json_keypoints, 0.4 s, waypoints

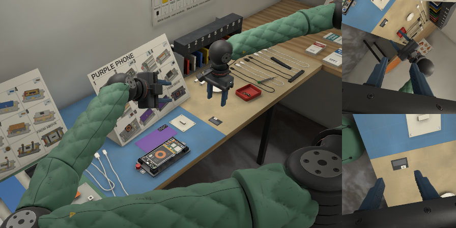R 684 -123 119, 0 0 -100, 100 8 0, 59. L 673 134 280, 7 -86 -50, 53 -39 75, 44. Base. Camera -89 753 994, 59 -49 -64, -64 -77 0
{"right": {"points": [684.1, -122.6, 238.9, 644.7, -125.7, 119.0, 723.0, -119.6, 118.8]}, "left": {"points": [665.0, 237.7, 340.2, 689.8, 121.6, 304.1, 656.0, 146.7, 256.3]}, "base": [0.0, 0.0, 0.000]}

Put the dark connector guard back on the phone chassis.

{"right": {"points": [685.6, -127.8, 148.6, 646.2, -130.5, 28.8, 724.5, -125.0, 28.5]}, "left": {"points": [665.2, 235.9, 340.9, 690.0, 119.8, 304.5, 656.2, 145.1, 256.7]}, "base": [0.0, -0.1, 0.000]}
